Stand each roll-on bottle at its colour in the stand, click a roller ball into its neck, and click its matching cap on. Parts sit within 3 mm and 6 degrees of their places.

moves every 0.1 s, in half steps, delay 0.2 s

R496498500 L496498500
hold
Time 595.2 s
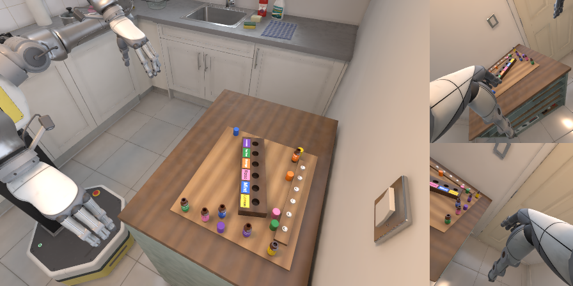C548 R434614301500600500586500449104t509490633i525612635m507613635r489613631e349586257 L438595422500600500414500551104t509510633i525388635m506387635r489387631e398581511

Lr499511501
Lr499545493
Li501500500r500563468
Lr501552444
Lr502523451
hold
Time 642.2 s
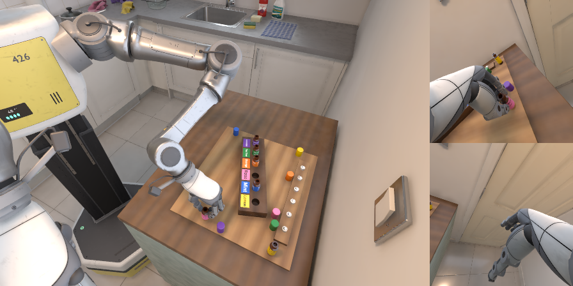C548 R454595269500600500564500423104t509490633i525612635m507613635r489613631e360568256 L496659328501600500406500533016t516468634i526434635m507438634r489456569e508584415

L581468571500492500500t501487496i498510497r500500497e499450578
L581472573500492498500t501486496m500504498r500499497
L581476571500494498500t501485496i498511497m500505498r500499497
L579480571500494498500t501483495i498512496r500499497
L575486567500494498500t501481494i498513495m499506497r500499497
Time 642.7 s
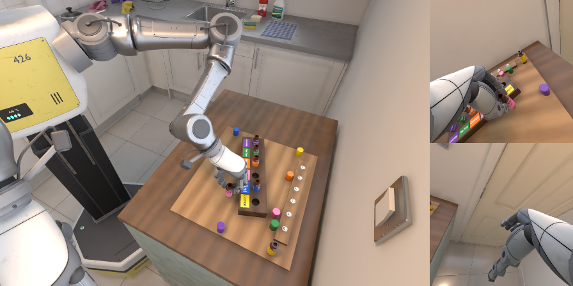C548 R454595269500600500564500423104t509490633i525612635m507613635r489613631e360568256 L516651344501600500404501527014t516467634i526433636m507439634r489456564e508571435

L571492561500492498500t501481494e489472544
L553502547t501481494i498512496r500499499
L536506533500496498500t501481494m500504498
L518508518t501481494
L504506506t501482494i497513495
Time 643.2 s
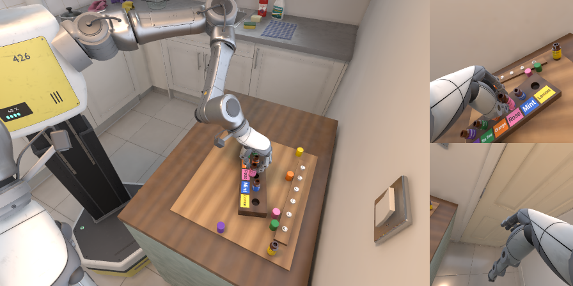C548 R454595269500600500564500423104t509490633i525612635m507613635r489613631e360568256 L535649361501600500403501522013t516466634i526434636m506440634r489454561e504564449

Lt500482494
Lt500482494
Lt500482495
Lt500482495
L498498502498498500500t500482494m500504499
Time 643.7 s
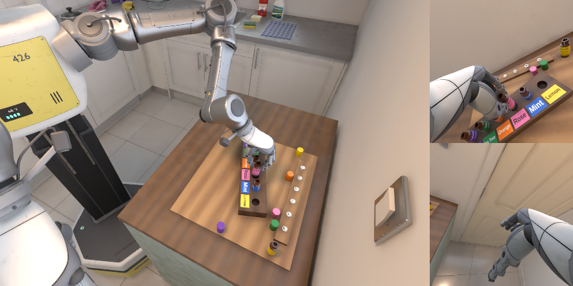C548 R454595269500600500564500423104t509490633i525612635m507613635r489613631e359568256 L538650363502600500402502521013t516466634i526433636m506440634r489454560e504564451

L500504506492498500500t500482494
L502510510488500498500t500482494
L500512508t500482494
L498512504496500498500t500482494
L496514500t500482494
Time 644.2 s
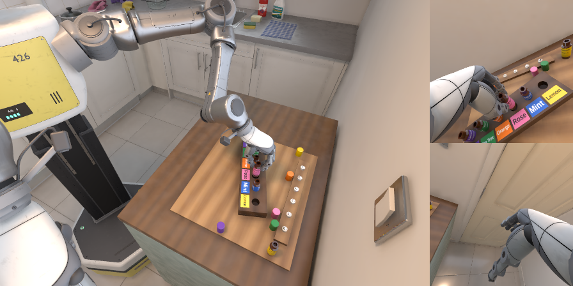C548 R454595269500600500564500423104t509490633i525612635m507613635r489613631e360568256 L538652364502600496402503521013t516466634i526433636m506440634r489454560e503565453

L496518500t500482494
L496520500t499482494
L496518500t499482494
L498514502t499482494
L498508502t499482494
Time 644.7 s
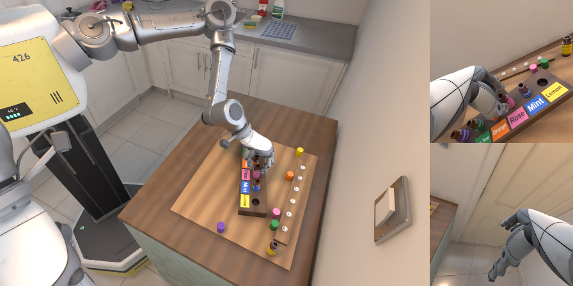C548 R454595269500600500564500423104t509490633i525612635m507613635r489613631e360568256 L538657364503600494402504521013t516466634i526433636m506440634r489454560e504568453

L496504500t499482494
Lt499482494
Lt499482494
Lt499482494
Lt499487496i499510497m500503499
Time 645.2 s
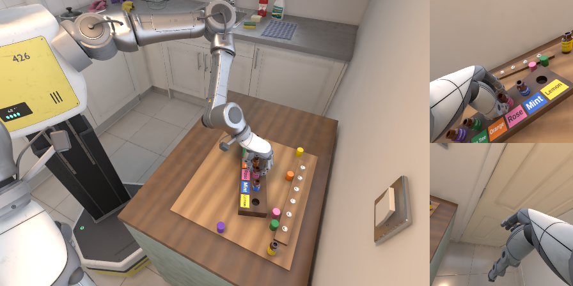C548 R454595269500600500564500423104t509490633i525612635m507613635r489613631e360568256 L538659364503600494402504521013t516466634i526433636m506440634r489454560e504569452

L498498500t500495499i500504499m500501500
Lt500501500i500499500m500499500
hold
L496498500i499499500m500499500
Lt500501500i499499500m500498500
L496496500t500502500i500497500m500496500
L498488500t499507499i500493499m500489500r500501503
L498478500t499509500i500491500m500486501r500501506
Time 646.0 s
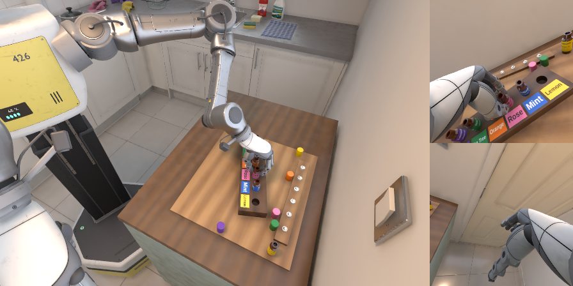C548 R454595269500600500564500423104t509490633i525612635m507613635r489613631e360568256 L538659364503600494402504521017t515468634i526431636m506438634r489454560e504569452

L498466498i500493500m500488501r500501506
L498456488r500501506
L499458456502500502500t500501500r500501505
L503468420502502502500e521506432
L504478396504502502500e525518406
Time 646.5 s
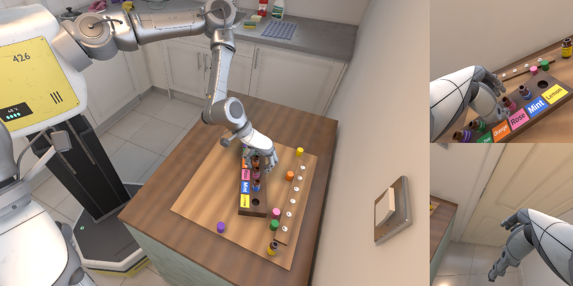C548 R454595269500600500564500423104t509490633i525612635m507613635r489613631e360568256 L538653363503600494402504521039t514477634i526422636m506422635r489455567e503566453

L506484386e524524392
L504488384504500500500
L504492386502500500500
L502496388502502500500
L504500388502502500500e496524382
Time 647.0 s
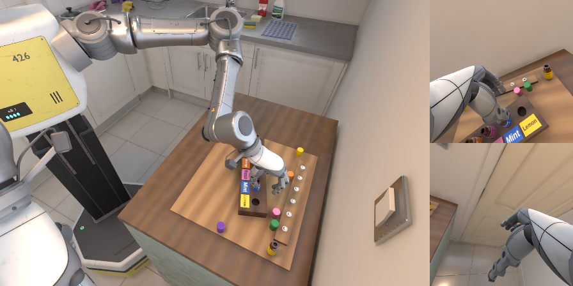C548 R454595268500600500564500423104t509490633i525612635m507613635r489613631e360568256 L540648337501600497402502521040t514477634i526421636m506422635r489456571e509570430

L504504394e490522382
L505510404502500500500
L503514426
L501518450
L500512476500500498500
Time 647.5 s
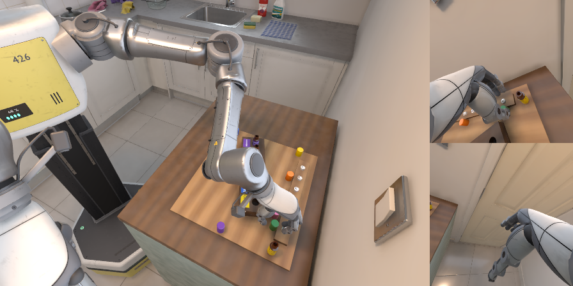C548 R454595269500600500564500423104t509490633i525612635m507613635r489613631e360568256 L542649309499600499403499522040t514477634i526421636m506422635r489456571e507576402

L498508492
hold
hold
hold
hold
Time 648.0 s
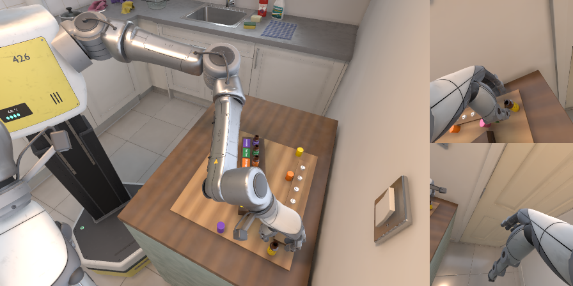C548 R454595269500600500564500423104t509490633i525612635m507613635r489613631e360568256 L542653301499600500403499522040t514477634i526421636m506422635r489456571e505579394

hold
L498498502
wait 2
L496498502
hold
L498500502t500498500i500502500m500502500
L498512502t501495500i500505500m500505500
L496524502500500498500i500505500
L496534502t501496500i500506500m500505500
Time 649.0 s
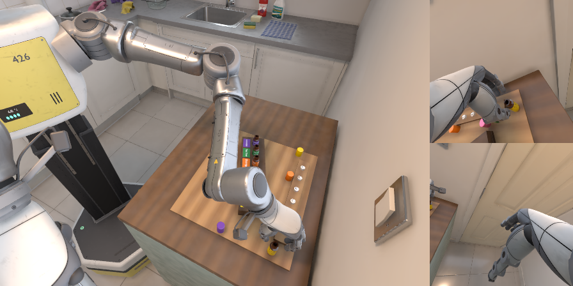C548 R454595269500600500564500423104t509490633i525612635m507613635r489613631e360568256 L543653302499600500403499522039t514477634i526422636m506422635r489456571e505579395

L498534502t501497500i500506500m500505500
L498526502t500497500i500506500m500505500
L496514502t501497500i500506500m500505500
L496504500t501497500i500506500m500505500
Lt501496500i500506500m500505500
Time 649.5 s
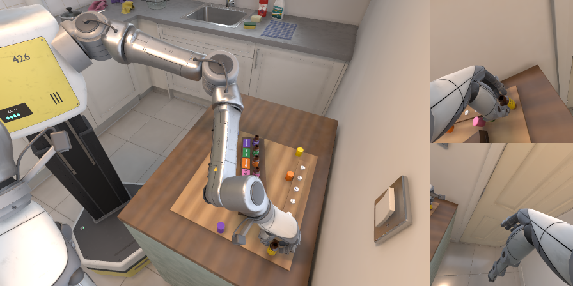C548 R454595269500600500564500423104t509490633i525612635m507613635r489613631e360568256 L543661302500600500403500522024t515471634i526431636m506430635r489456571e504584394

Lt500501500i499500499m500505500
Lm500505500
Lm500505500
Lt501491498i500506499m500502498
Lt502485497i499508499m500502498r500500497
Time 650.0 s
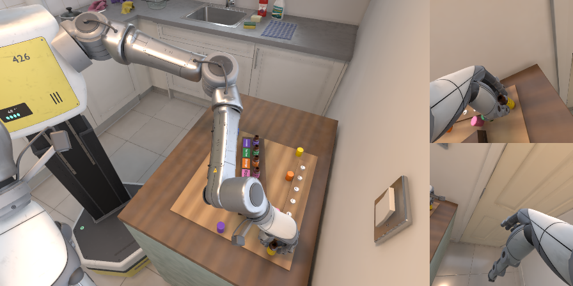C548 R454595269500600500564500423104t509490633i525612635m507613635r489613631e360568256 L543662302500600500403500522019t515471634i525434635m506438636r489456571e504585394

Lt501488498m500502498
L498492502t501489497i498509497m500503498r500500497
L496484504t501488497i498511496m500504498r500500497e500488496
L492470520t501488496r500500497
L487458540t501487497m500503499r500499497
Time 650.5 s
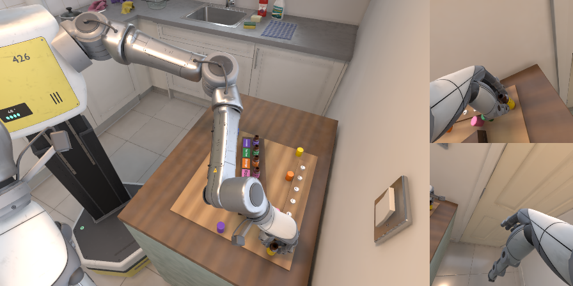C548 R454595269500600500564500423104t509490633i525612635m507613635r489613631e360568256 L543662302500600500403500522014t516468634i526434636m506440634r489456568e504585394

L483456566500498500500t501486496r500499497
L479456584500496500500t501484495i498512496m500504498r500499497
L477462594500496500500t501482495r500499497e515468578
L477470594500496500500t501481494i498513495m500505498e509468580
L477480586502496500500t501481494r500499498e503476574
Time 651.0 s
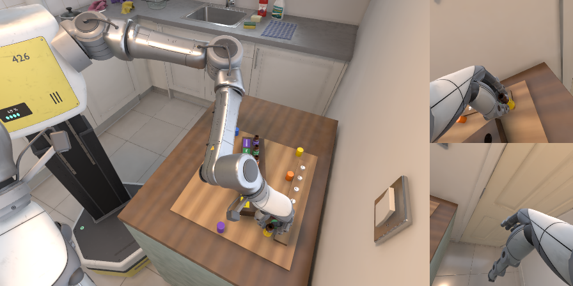C548 R454595269500600500564500423104t509490633i525612635m507613635r489613631e360568256 L540652314501600499402501521014t516468634i526435636m507441634r489455563e508578407

L479488576t501482494e501482558
L483502560502498500500t501482494
L491508538t501482494
L494510520t501485496i497512496m500503499
L494508508t500488497i498511497m500501500
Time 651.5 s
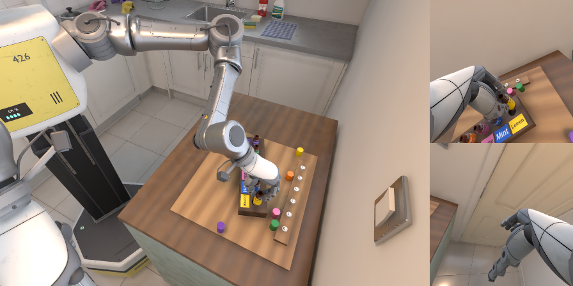C548 R454595269500600500564500423104t509490633i525612635m507613635r489613631e360568256 L535649336502600499402502518013t516467634i526435636m507441634r489454560e509571428

L496502502t500488497
L496498500500498500500t500487496
Lt501487496
Lt501487497i497511496
L498498500t501487497
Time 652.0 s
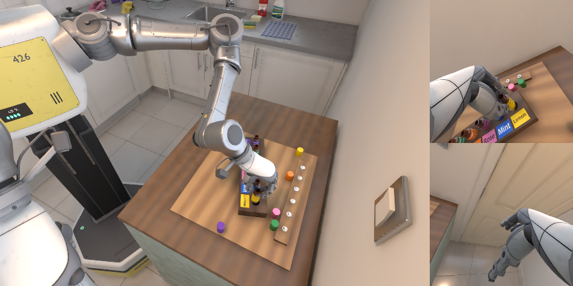C548 R454595269500600500564500423104t509490633i525612635m507613635r489613631e360568256 L534650338502600500402502517014t516468634i527435636m507440635r489454560e509572428

L502502504494500500500t501487497
L504508506488500498500t501487496
L502510506490500498500t501487496
L498512504t501487496
L496514502t501487497
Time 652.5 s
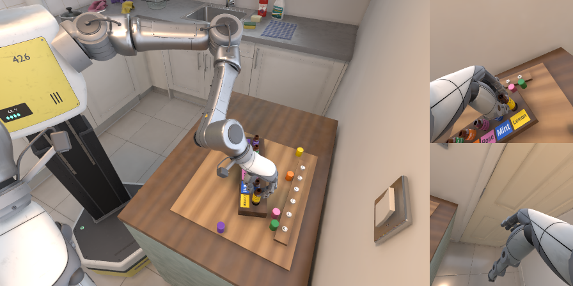C548 R454595269500600500564500423104t509490633i525612635m507613635r489613631e360568256 L535652338502600495402503517014t516468634i526435636m507440635r489454560e508573430

L496518500t501487497
L496520500t501487497m500501500
L498520500t501487497
L498514502t501487496
L496508502t501487496i498512496
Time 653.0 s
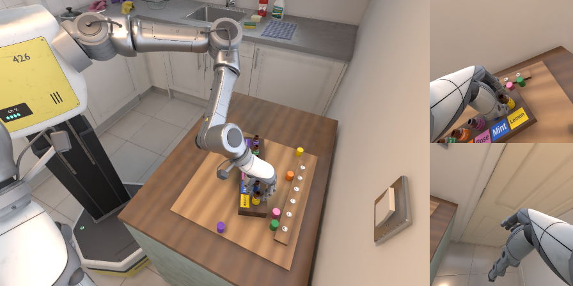C548 R454595269500600500564500423104t509490633i525612635m507613635r489613631e360568256 L535656338502600494402503517014t516468634i526435636m507440635r489454560e508576431

L496502500t501487496
Lt501487496
Lt501487497
Lt501487497
Lt501490498i498509497m500500499
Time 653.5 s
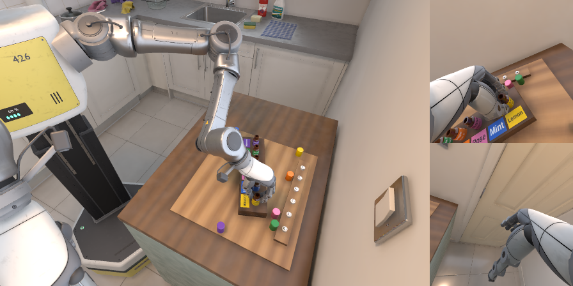C548 R454595269500600500564500423104t509490633i525612635m507613635r489613631e360568256 L535659338502600494402503517014t516468634i526435636m507440635r489454560e508578430

Lt500497499i499503499m500500499
Lt500500499i500499500m500499500
L496496500t500501500
Li500499500m500499501
Lt500501500m500498500
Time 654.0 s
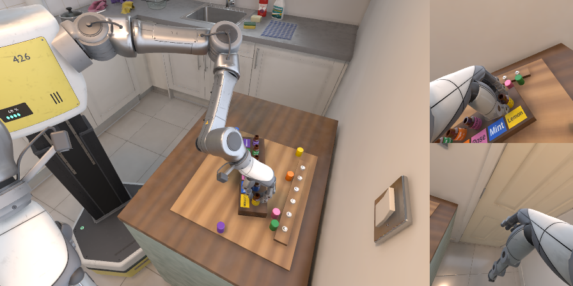C548 R454595269500600500564500423104t509490633i525612635m507613635r489613631e360568256 L535659338502600494402503517016t515469634i526434636m507440634r489454560e508578430

L498496500t500502500i500497500m500497500
L498488502t499506499i500493499m500491500r500501503
L498478502t499508500i500490500m500486501r500501506
L496464500t499508500i499491499m500486500r500501507e502478496
L496456500t499504500i499495500r500501506
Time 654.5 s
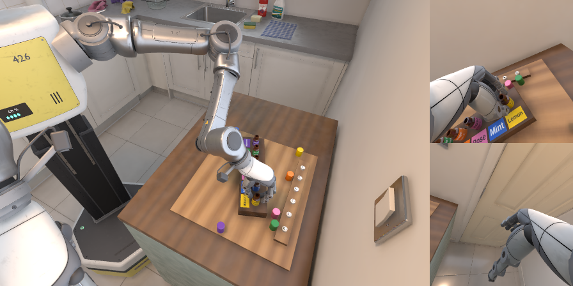C548 R454595269500600500564500423104t509490633i525612635m507613635r489613631e360568256 L535658338502600494402503517024t515472634i526430636m507435635r489454561e508577431

L496464500t500501500r500501505
L498480500t500499500r500501504
L498492500t500498500
hold
hold
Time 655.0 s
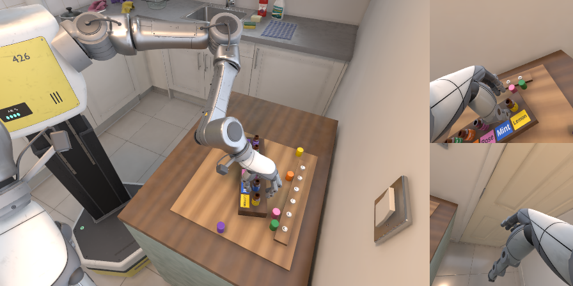C548 R454595269500600500564500423104t509490633i525612635m507613635r489613631e360568256 L535650338502600494402503517041t514479634i525421636m507421635r489456570e508572432

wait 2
Lt499503501i499495501m499505498
Lt498513502i497484502m498518487
Lt496524501i495474500m499531465
Lt496527498i494474497m501524456
Lt497520497i494483497m501511463
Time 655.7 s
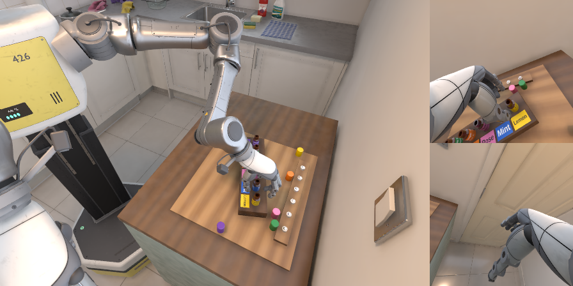C548 R454595269500600500564500423104t509490633i525612635m507613635r489613631e360568256 L535650338502600494402503517051t512491636i522405638m505442618r489456571e508572432

Lm501502484
Lm500501494
Lm500500497
hold
hold
hold
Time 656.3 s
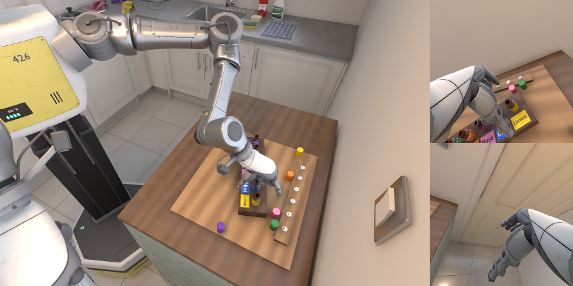C548 R454595269500600500564500423104t509490633i525612635m507613635r489613631e360568256 L535650338502600494402503517074t509510633i517388634m506454582r489456571e508572432

hold
L498496500t501497501i500505501
L498494500500498500500t501493501i500509501
L498490498500496500500t502490501i500511501
L500490496500494500500t502490500i500510500
L506490492500490498500t502490500i500510499
L510492488502486498500t502490497i500510495
L512498484502482500500t502490494i499510492
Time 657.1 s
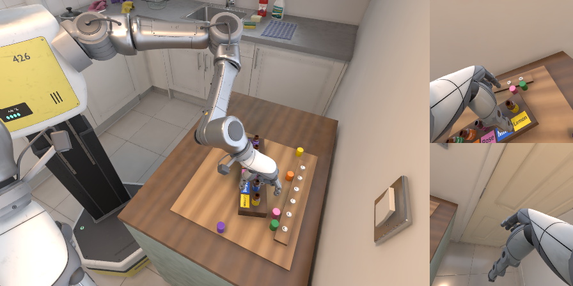C548 R454595269500600500564500423104t509490633i525612635m507613635r489613631e360568256 L536649338502600494401503514055t511498634i517402635m506453581r489456571e509572430

L516502480502482500500t503490491i500509490
L518504478502482500500t502491491i500509493
L518506476502480498500t502491494i501509497
L518508476502480498500t502491497i501504499
L520508476502482500500i500504500e497512444
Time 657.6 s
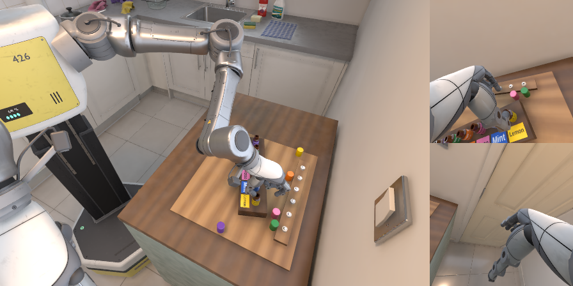C548 R454595269500600500564500423104t509490633i525612635m507613635r489613631e360568256 L540650333503600495400503500032t514483625i516418624m506453581r489456571e509574422

L520510478502482500500t500497501i500501500
L520512478502480498500t499498502i502511497m500500498r500500499
L518514476502480498500t499506500i500502500m500500499r500501500
L520516476500480500500t500503499
L520518478500482500500t500498498m500500501r500500501
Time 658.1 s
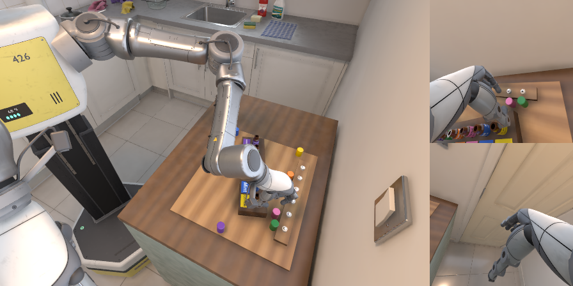C548 R454595269500600500564500423104t509490633i525612635m507613635r489613631e360568256 L546653327503600498402503482019t515475623i518426623m506453580r489456571e508578410

L518518478502482498500t501487497i501508497m500500499r500500499
L516516480502482498500t502477494i504520491m500500497r500500497
L514516480502482498500t500500501i500498501m500500501r501500500
L514518484502484500500t499506502i499491503r500500501
L510516488500488500500t498511503i498487504
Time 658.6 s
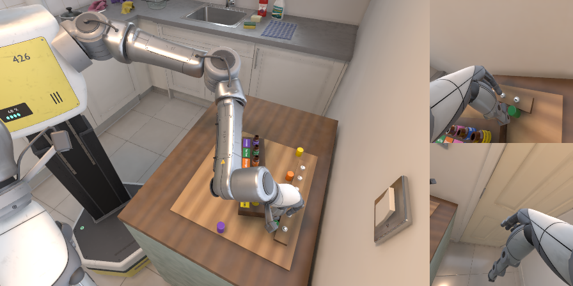C548 R454595269500600500564500423104t509490633i525612635m507613635r489613631e360568256 L552658321503600500406503465005t517466620i519435620m507453578r489457570e505584397

L506514492500490498500i499496501
L504512494500492498500
L500510496500494500500
L500506500500496500500
L498504500
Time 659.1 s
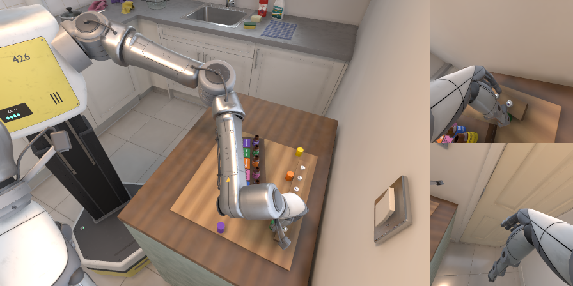C548 R454595269500600500564500423104t509490633i525612635m507613635r489613631e360568256 L555663317503600501411503455017t516473622i518425624m507453580r489457571e501588388

L496502500500498498500
L496500502
L498500502
hold
hold
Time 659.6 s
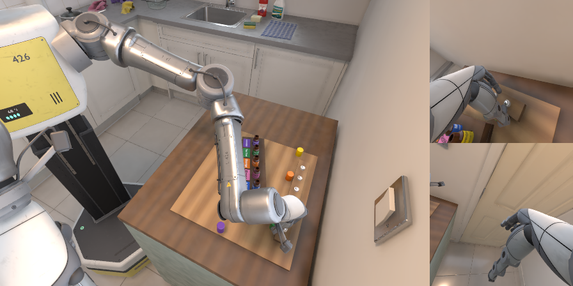C548 R454595269500600500564500423104t509490633i525612635m507613635r489613631e360568256 L555665317503600501412503453017t516473622i518425624m507453580r489457571e500590386

hold
L496506504502500500500t500496500i500504500
L494516504t501495500i501505500
L494524504t501495500i501505500e490512482
L496524502t501495500i501505500
L496516500t501495500i500505500
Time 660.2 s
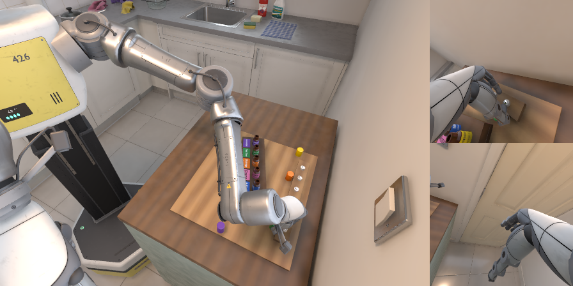C548 R454595269500600500564500423104t509490633i525612635m507613635r489613631e360568256 L555667317503600502412504453013t516470622i518428624m507453580r489457571e500591385

L496510502t501495500i500505500
Lt501495500i500505500
Lt500501500i500505500
Lt500501500i501506500
Lt500497499i500503499
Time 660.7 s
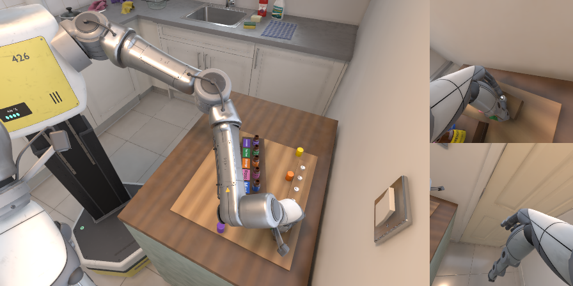C548 R454595269500600500564500423104t509490633i525612635m507613635r489613631e360568256 L555671317504600502412504453004t517464622i518434624m507453580r489457571e499592384

L494504500500500502500t501491498i501506497m500500498r500499498
Lt502486496i502510495m500500496r500500497
Lt501487496r500500497
Lt501488496i502511495m500500497r500500497
Lt501489496m500500497r500500497
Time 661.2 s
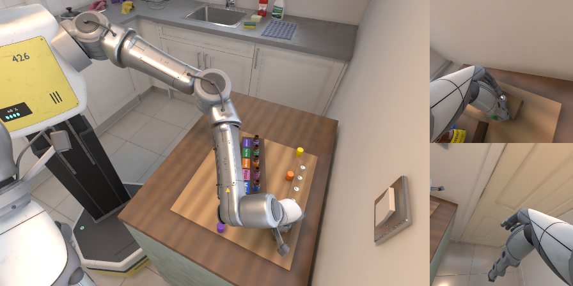C548 R454595269500600500564500423104t509490633i525612635m507613635r489613631e360568256 L555671317503600502412504452002t517463622i519436623m507453578r489456569e499592384

Lt501489496m500500497r500500497
L498498500t501489496m500500497r500499497
L496490502t501489497m500500497r500499497
L494470504500504500500t501488496m500500497r500499497
L490448508500506498500
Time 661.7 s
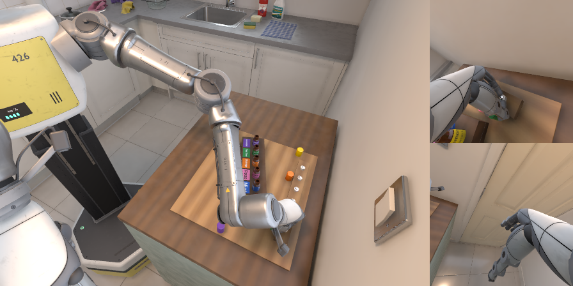C548 R454595269500600500564500423104t509490633i525612635m507613635r489613631e360568256 L555671317503600502412504453002t518463622i519436623m507453573r489456564e499592384

L476430522500514498500t501488496m500499497r500499498
L459420539502522498500
L447420555502528498500e533440586
L439428561502530498500
L437444561502530500500
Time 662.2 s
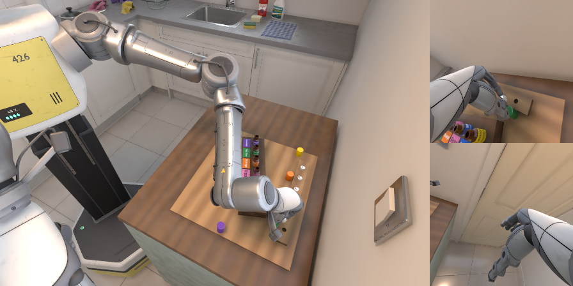C548 R454595269500600500564500423104t509490633i525612635m507613635r489613631e360568256 L551658322505600502408505462002t518463622i519436623m507452569r489454561e505584396

L441460555502528500500
L455482543502524500500
L468498528502518500500
L482506514500510502500
L492506506500504502500
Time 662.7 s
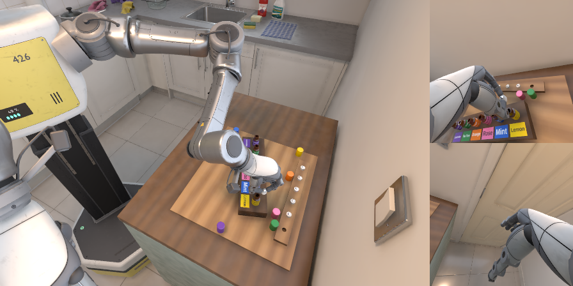C548 R454595269500600500564500423104t509490633i525612635m507613635r489613631e360568256 L537645336508600501401508486002t518463622i519436623m507452568r489454561e509573419

L496504502
L496502500
hold
hold
hold
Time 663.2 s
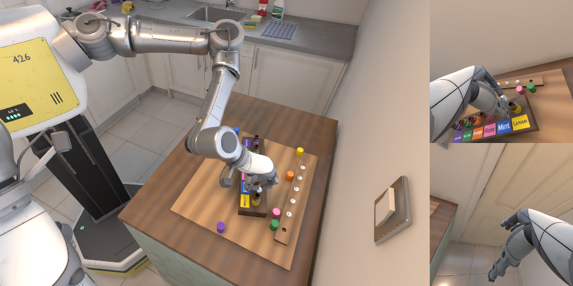C548 R454595269500600500564500423104t509490633i525612635m507613635r489613631e360568256 L535647338507600501401508491002t518463622i519436623m507452568r489454561e509573422

L496510500t502482493i503516492m500499500r500499500
L494522500500500498500t503477490i504521488
L494524500t503477490e500510488
L496518502t503477490i504522488e500506490
L498512502t503477490
L498510500t503477489
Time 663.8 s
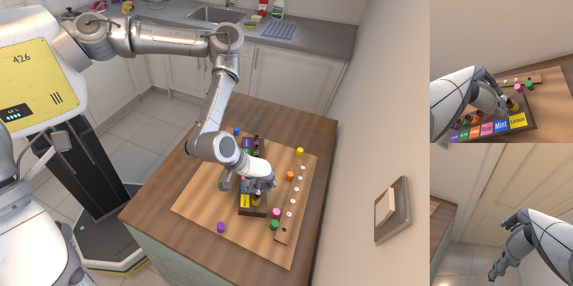C548 R454595269500600500564500423104t509490633i525612635m507613635r489613631e360568256 L534651338508600501401508491002t518462622i519436623m507451568r489453560e509575421

L498512502t503476489m500500499
L498516502500500498500t503477489
Lt503477490
Lt502477491
Lt502478491
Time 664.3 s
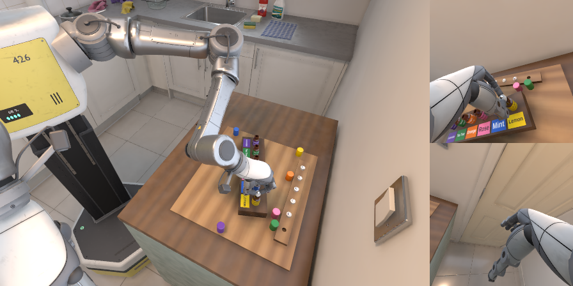C548 R454595269500600500564500423104t509490633i525612635m507613635r489613631e360568256 L535653338509600501401509491002t518462621i519436623m507451568r489453561e509577420

Lt502478491
Lt501483494i503517492
L496504502t500494499i501506498
L498500500500500500500t500501500i500500501
L498498500i500499500
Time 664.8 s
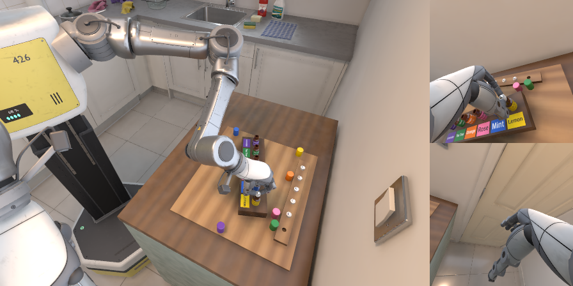C548 R454595269500600500564500423104t509490633i525612635m507613635r489613631e360568256 L535654338509600500401509491002t518462621i519436623m507451567r489453561e509577420

hold
Lt500501500i500500499
Lt500503500i500498499
Lt499507501i499493500m500501504r500501503
Lt498510501i499490500m500502507r500501506
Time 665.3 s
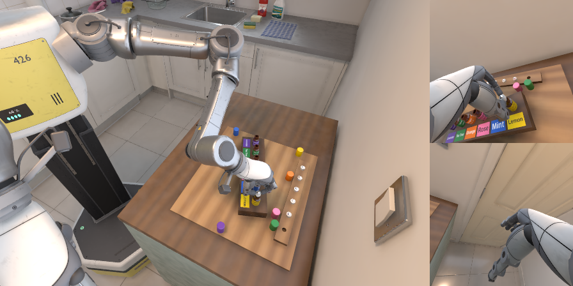C548 R454595269500600500564500423104t509490633i525612635m507613635r489613631e360568256 L535654338509600500401509491006t517465621i518434623m507451567r489453561e509577420

Lt499507501i499494501m500501509r500501506
L496498498498502498500t500502501i500499501m500500507r500501506
L490496490488508498500t500503500i500498500m500500505r500502505
L484494482476514498500t499506500i499494500m500500503
L480494478470516498500t499509501i499491501m500500502
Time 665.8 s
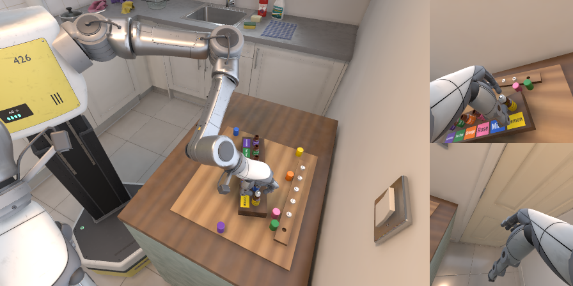C548 R454595269500600500564500423104t509490633i525612635m507613635r489613631e360568256 L534654337510599497401510493018t516473622i517425624m507453578r489456569e509577422

L478498476468516498500t498510505i499489505r500500501
L482502480468516500500
L486504486468516502500
L490508492480510502500
L494514500492504500500
